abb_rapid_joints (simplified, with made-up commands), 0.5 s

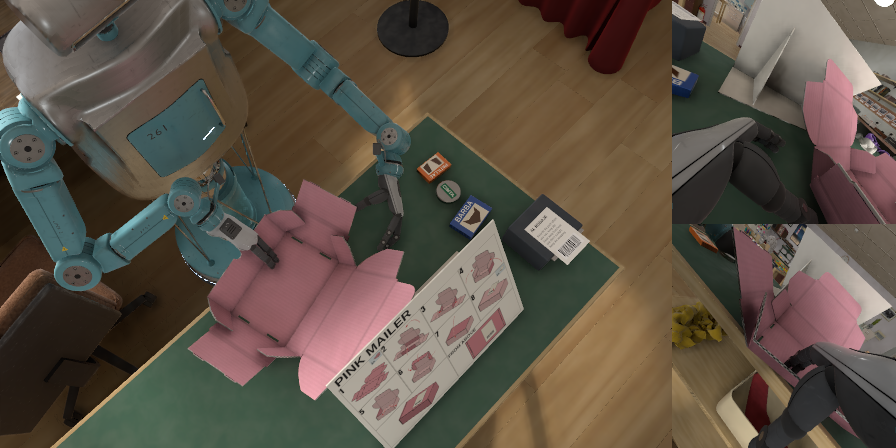R joints 30 27 -67 126 -7 -86 60, 381 -48 809, 12 3 -99, 97 20 12, 96, tips 15 -12 123, 21 106 124, 3 106 124. L joints 23 25 -10 79 90 -53 18, 543 166 843, -4 -96 -26, -97 -2 23, 93, tips 15 8 124, 21 -101 126, 4 -101 126. Torso joints 288. Base. Camera 876 -110 1949, -33 20 -92, 68 73 -9
T_ROB_R: MoveAbsJ [29.7,26.7,-67.3,126.5,-7.4,-86.1,60.3], v10, fine, tool0;
T_ROB_R: g_MoveTo 96.0;
T_ROB_R: Set_thumb [15.4,-11.8,122.7];
T_ROB_R: Set_index [21.4,106.0,123.8];
T_ROB_R: Set_middle [3.3,106.4,124.3];
T_ROB_L: MoveAbsJ [23.0,24.9,-10.1,78.7,90.3,-52.9,18.3], v10, fine, tool0;
T_ROB_L: g_MoveTo 93.5;
T_ROB_L: Set_thumb [14.9,7.5,124.1];
T_ROB_L: Set_index [21.1,-100.9,125.7];
T_ROB_L: Set_middle [4.3,-101.0,125.6];
Set_torso [288.4];
Set_base [0.0,0.0,0.0];

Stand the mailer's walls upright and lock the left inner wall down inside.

T_ROB_R: MoveAbsJ [31.6,27.0,-65.3,127.6,-2.1,-87.9,57.8], v20, fine, tool0;
T_ROB_R: Set_thumb [15.4,-11.9,122.7];
T_ROB_R: Set_index [22.2,106.4,123.5];
T_ROB_R: Set_middle [5.4,106.3,126.5];
T_ROB_L: MoveAbsJ [21.0,26.2,-9.9,83.5,87.7,-50.9,21.8], v40, fine, tool0;
T_ROB_L: g_MoveTo 93.3;
T_ROB_L: Set_thumb [14.9,7.9,125.0];
T_ROB_L: Set_index [21.9,-100.7,125.8];
T_ROB_L: Set_middle [4.4,-100.9,125.6];
Set_base [-0.1,0.0,0.0];
